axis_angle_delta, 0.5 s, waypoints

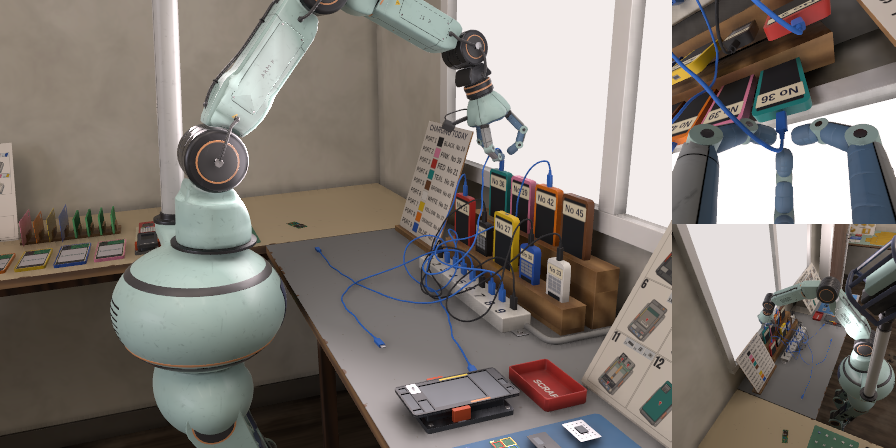R 630 -41 252, 34 -14 -93, 79 57 21, 18, tips 0 -17 132, 15 8 133, -15 9 132. Base. Camera -208 -1157 515, 34 89 -29, 93 -37 -4

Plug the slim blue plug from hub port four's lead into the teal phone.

position: -0.2 0.2 2.7; rotation: 0.00 0.00 1.00 17.3; gripper: 1.8; thumb: 0.0 0.0 0.0; index: 0.1 0.0 0.0; middle: 0.0 -0.1 0.0
